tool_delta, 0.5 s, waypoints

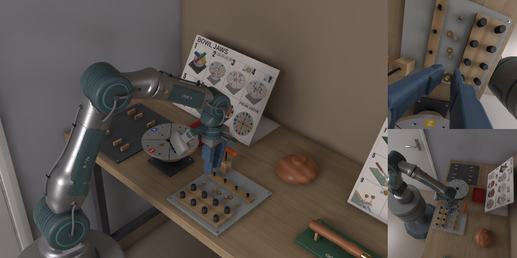R 41 1110 1311, -5 100 -6, -72 -8 -69, 17. Base. Camera 1202, 0 59 81, 100 1 0

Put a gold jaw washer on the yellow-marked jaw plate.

R384499473500499500496 B500500500
